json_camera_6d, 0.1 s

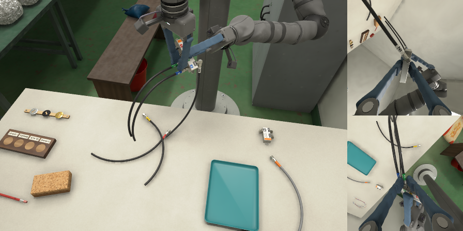R 16 -153 725, 8 59 80, -64 -58 49, 10. L 40 -182 747, -77 44 -46, 44 -15 -88, 16. Camera 753, -4 -62 -78
{"right": {"position": [0.016, -0.153, 0.725], "rotation": [-0.761, 0.555, -0.336, -0.644, -0.585, 0.493], "gripper": 0.010}, "left": {"position": [0.040, -0.182, 0.747], "rotation": [0.457, 0.886, 0.076, 0.445, -0.154, -0.882], "gripper": 0.016}}

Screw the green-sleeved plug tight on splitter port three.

{"right": {"position": [0.015, -0.153, 0.725], "rotation": [-0.760, 0.557, -0.336, -0.646, -0.584, 0.492], "gripper": 0.007}, "left": {"position": [0.040, -0.182, 0.747], "rotation": [0.457, 0.886, 0.074, 0.446, -0.156, -0.882], "gripper": 0.000}}
